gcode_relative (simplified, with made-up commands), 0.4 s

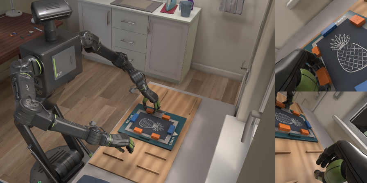R 574 -111 113, 17 25 -95, 53 79 30, 12, tips 15 33 124, 21 60 125, 4 60 125, -12 61 122, -28 62 109. L 492 274 65, 0 0 -100, -99 -14 0, 38, tips 15 -20 124, 22 -73 125, 4 -73 126, -13 -66 122, -28 -88 110. Base. Camera 1125 -958 1181, -41 70 -58, 84 54 5

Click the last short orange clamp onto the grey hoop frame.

T1 G91 G1 X0.0 Y0.0 Z0.0 A0.0 B0.0 C0.0 S11.8
T2 G91 G1 X-0.7 Y0.7 Z-7.7 A-0.8 B0.0 C-0.9 S23.8
